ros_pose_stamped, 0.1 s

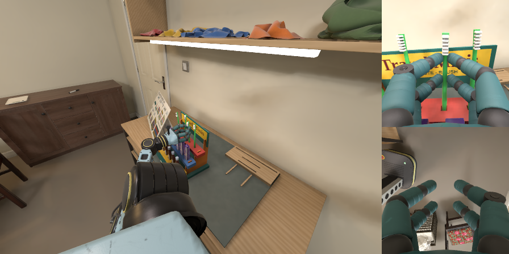R 364 -527 361, 1 -2 -100, 28 -96 2, 24, tips 19 -20 131, 19 20 131, -19 20 131, -19 -20 131. L 273 661 263, 97 24 8, 25 -97 -7, 3, tips 19 9 130, 19 -10 131, -19 -10 130, -19 9 130. Base. Head 70 34. Camera 81 83 693, 28 78 -56, 94 -34 0
right_pose: {position: {x: 0.3640, y: -0.5265, z: 0.3613}, orientation: {x: 0.990, y: 0.139, z: 0.005, w: 0.009}}
right_gripper: {position: 0.0239}
right_thumb: {thumb_x: 0.0187, thumb_y: -0.0200, thumb_z: 0.1307}
right_index: {index_x: 0.0186, index_y: 0.0201, index_z: 0.1312}
right_middle: {middle_x: -0.0186, middle_y: 0.0199, middle_z: 0.1309}
right_ring: {ring_x: -0.0186, ring_y: -0.0203, ring_z: 0.1306}
left_pose: {position: {x: 0.2732, y: 0.6612, z: 0.2626}, orientation: {x: -0.677, y: -0.058, z: -0.724, w: 0.117}}
left_gripper: {position: 0.0034}
left_thumb: {thumb_x: 0.0187, thumb_y: 0.0094, thumb_z: 0.1302}
left_index: {index_x: 0.0186, index_y: -0.0102, index_z: 0.1306}
left_middle: {middle_x: -0.0186, middle_y: -0.0104, middle_z: 0.1304}
left_ring: {ring_x: -0.0186, ring_y: 0.0092, ring_z: 0.1302}
base: {forward: 0.0000, left: 0.0000, turn_left: 0.000}
head: {pan: 1.225, tilt: 0.595}

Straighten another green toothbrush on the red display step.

right_pose: {position: {x: 0.3637, y: -0.5267, z: 0.3613}, orientation: {x: 0.990, y: 0.139, z: 0.005, w: 0.009}}
right_gripper: {position: 0.0241}
right_index: {index_x: 0.0186, index_y: 0.0202, index_z: 0.1311}
right_ring: {ring_x: -0.0186, ring_y: -0.0209, ring_z: 0.1306}
left_pose: {position: {x: 0.2751, y: 0.6647, z: 0.2633}, orientation: {x: -0.686, y: -0.068, z: -0.716, w: 0.107}}
left_gripper: {position: 0.0004}
left_thumb: {thumb_x: 0.0188, thumb_y: -0.0019, thumb_z: 0.1247}
left_index: {index_x: 0.0186, index_y: 0.0083, index_z: 0.1213}
left_middle: {middle_x: -0.0186, middle_y: 0.0079, middle_z: 0.1219}
left_ring: {ring_x: -0.0186, ring_y: -0.0076, ring_z: 0.1221}
